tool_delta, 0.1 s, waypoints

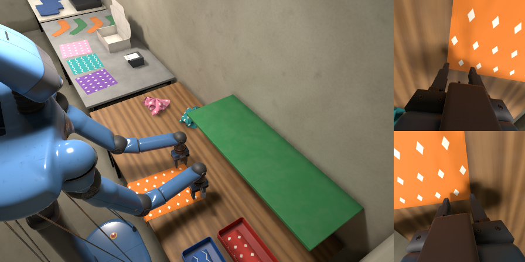R 32 1306 796, 0 100 1, 90 0 44, 48. L -70 1306 1000, 0 100 0, -90 0 -44, 49. Base. Camera 1348, 1 72 70, 100 -2 0

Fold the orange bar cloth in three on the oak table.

R502500522500500500500 L499499523 B500500500
